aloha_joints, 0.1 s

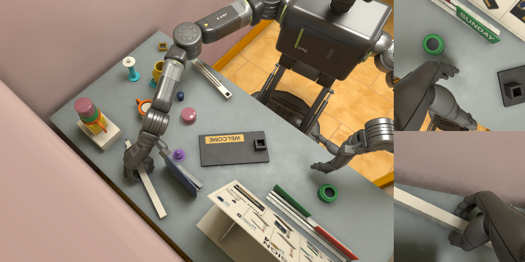R joints 94 30 -93 49 -112 50 -119, 758 -282 839, 12 23 -97, 88 -47 0, 38, tips 15 20 124, 24 73 125, 6 74 125, -10 40 66, -22 39 59. L joints 62 55 -37 126 86 -100 121, 400 165 918, -19 -74 -65, -50 -50 71, 96, tips 15 12 123, 21 -106 124, 4 -106 125, -13 -107 122, -28 -104 102. Torso joints 201. Base. Camera 907 43 1826, -35 -24 -90, -55 83 0
[1.074, 0.952, -0.639, 2.192, 1.501, -1.750, 2.105, 1.00, 0.015, 0.012, 0.123, 0.021, -0.106, 0.124, 0.004, -0.106, 0.125, -0.013, -0.107, 0.122, -0.028, -0.104, 0.102, 1.648, 0.520, -1.629, 0.849, -1.947, 0.881, -2.079, 0.40, 0.015, 0.020, 0.124, 0.024, 0.073, 0.125, 0.006, 0.074, 0.125, -0.010, 0.040, 0.066, -0.022, 0.039, 0.059, 0.201, 0.000, 0.000, 0.000]

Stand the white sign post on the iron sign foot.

[1.074, 0.952, -0.639, 2.192, 1.501, -1.750, 2.105, 1.00, 0.015, 0.012, 0.123, 0.021, -0.106, 0.124, 0.004, -0.106, 0.125, -0.013, -0.107, 0.122, -0.028, -0.104, 0.102, 1.649, 0.520, -1.629, 0.849, -1.946, 0.881, -2.080, 0.38, 0.015, 0.022, 0.124, 0.024, 0.071, 0.125, 0.006, 0.072, 0.125, -0.010, 0.040, 0.066, -0.021, 0.039, 0.059, 0.201, 0.000, 0.000, 0.000]
